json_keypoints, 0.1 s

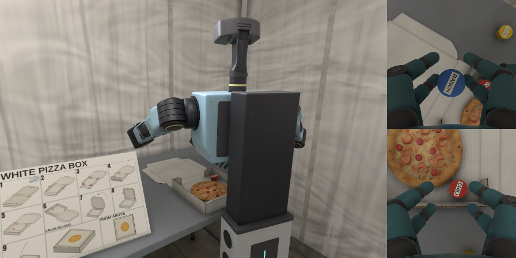R 340 -86 102, -12 45 -88, 97 26 0, 47, tips 19 -32 131, 19 31 131, -19 31 131, -19 -32 131. L 469 -38 170, 33 -33 -88, -71 -70 0, 32, tips 18 24 131, 19 -24 131, -19 -24 131, -19 24 131. Base. Camera -656 429 548, 91 -34 -23, -35 -94 1
{"right": {"points": [354.3, -140.7, 207.8, 307.8, -95.1, 101.6, 372.3, -77.6, 101.9], "thumb": [18.7, -31.7, 130.9], "index": [18.6, 31.3, 130.7], "middle": [-18.6, 31.4, 130.8], "ring": [-18.6, -31.6, 130.6]}, "left": {"points": [430.0, 1.5, 276.3, 450.8, -56.6, 170.1, 487.7, -20.1, 170.1], "thumb": [18.3, 23.8, 131.0], "index": [18.6, -24.3, 131.0], "middle": [-18.6, -24.5, 131.1], "ring": [-18.6, 24.3, 131.1]}, "base": [0.0, 0.0, 0.000]}

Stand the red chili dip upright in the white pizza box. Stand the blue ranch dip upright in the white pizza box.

{"right": {"points": [355.2, -140.8, 207.5, 308.5, -95.1, 101.4, 373.1, -77.7, 101.6], "thumb": [18.7, -31.9, 131.0], "index": [18.6, 31.1, 130.7], "middle": [-18.6, 31.6, 130.4], "ring": [-18.6, -32.0, 130.6]}, "left": {"points": [430.8, 1.4, 276.0, 451.4, -56.9, 169.8, 488.7, -20.0, 169.8], "thumb": [18.3, 24.4, 130.6], "index": [18.6, -24.5, 131.1], "middle": [-18.6, 0.6, 122.1], "ring": [-18.6, -0.6, 121.2]}, "base": [-1.2, -7.5, 0.000]}
